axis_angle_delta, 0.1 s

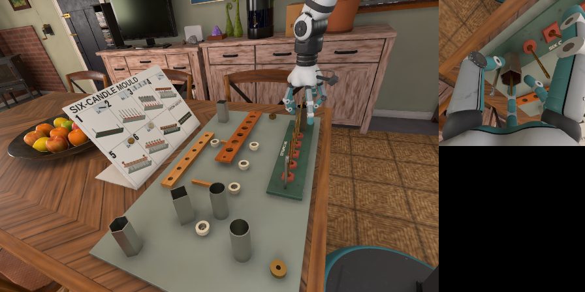R 463 -185 109, 0 0 -100, 98 20 0, 51, tips 0 -33 146, 104 -34 136, 19 27 146, -20 27 147, -106 -34 135. Base. Camera 275 525 455, 52 -64 -56, -82 -56 -12

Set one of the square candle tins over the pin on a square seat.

position: 0.2 -0.1 3.2; gripper: 5.8; thumb: 0.0 -0.4 0.0; index: 0.7 -0.3 -0.6; middle: 0.3 0.3 0.0; ring: -0.2 0.3 0.0; little: -0.6 -0.2 -0.6
base: 0.0 0.0 0.0
